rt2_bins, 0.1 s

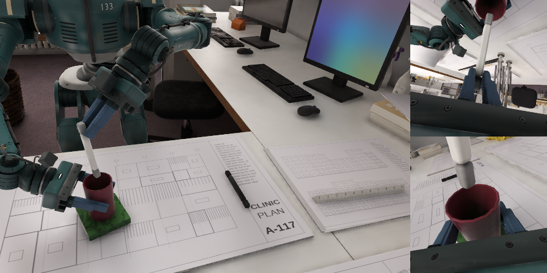R 664 5 80, 25 92 -32, 97 -26 1, 62. L 669 -11 269, 35 -65 -67, 87 49 -3, 13. Camera 1194 34 597, -78 30 -56, 31 95 8

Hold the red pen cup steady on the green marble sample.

0 128 128 128 128 128 128 125 128 127 117 128 128 128 254
